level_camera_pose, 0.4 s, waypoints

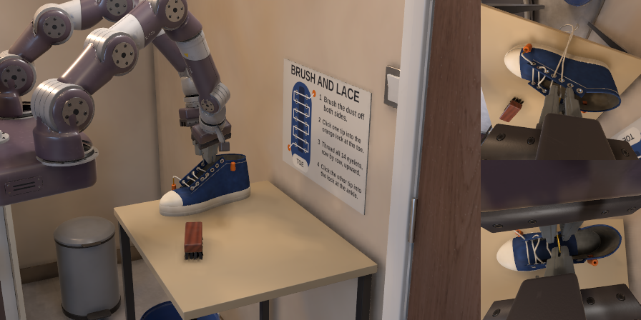R -90 639 1758, -9 87 48, 84 -19 51, 2. L -111 633 1794, 10 98 -19, 86 1 51, 12. Base. Camera 782, 0 35 94, 100 1 0
R477660690491587548584481551002 L472658698510598481586501551012 B500500500

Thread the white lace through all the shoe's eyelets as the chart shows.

R477660690491587548584481551000 L472658698511598481586501551000
